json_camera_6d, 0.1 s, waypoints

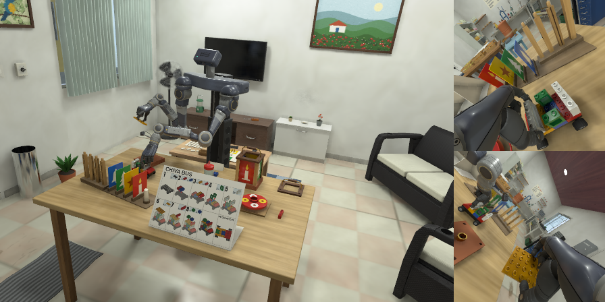R -628 -219 2252, -44 90 5, -26 -8 -96, 36, tips 15 12 112, 15 81 112, 6 45 62, -10 43 56, -22 42 51. L -503 89 1949, -10 93 36, 31 -31 90, 38, tips 19 -10 124, 22 -81 125, 6 -45 62, -10 -43 56, -22 -42 51. Base. Camera 906, 6 -93 -37
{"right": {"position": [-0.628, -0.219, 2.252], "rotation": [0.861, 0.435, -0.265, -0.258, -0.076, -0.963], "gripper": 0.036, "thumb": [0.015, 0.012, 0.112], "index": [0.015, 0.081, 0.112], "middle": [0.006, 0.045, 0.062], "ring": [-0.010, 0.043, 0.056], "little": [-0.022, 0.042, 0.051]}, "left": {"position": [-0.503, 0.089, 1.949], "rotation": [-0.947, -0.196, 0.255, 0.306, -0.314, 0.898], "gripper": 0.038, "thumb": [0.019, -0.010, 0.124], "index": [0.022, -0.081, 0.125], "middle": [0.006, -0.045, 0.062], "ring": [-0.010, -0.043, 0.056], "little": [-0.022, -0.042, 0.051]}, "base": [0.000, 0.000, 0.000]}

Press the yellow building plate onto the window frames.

{"right": {"position": [-0.629, -0.218, 2.249], "rotation": [0.865, 0.435, -0.251, -0.249, -0.064, -0.966], "gripper": 0.020, "thumb": [0.016, 0.026, 0.109], "index": [0.017, 0.067, 0.108], "middle": [0.006, 0.045, 0.064], "ring": [-0.010, 0.043, 0.056], "little": [-0.022, 0.042, 0.051]}, "left": {"position": [-0.500, 0.099, 1.953], "rotation": [-0.951, -0.174, 0.256, 0.301, -0.329, 0.895], "gripper": 0.023, "thumb": [0.019, -0.043, 0.117], "index": [0.020, -0.051, 0.118], "middle": [0.006, -0.045, 0.062], "ring": [-0.010, -0.043, 0.055], "little": [-0.021, -0.041, 0.051]}, "base": [0.000, 0.000, 0.000]}
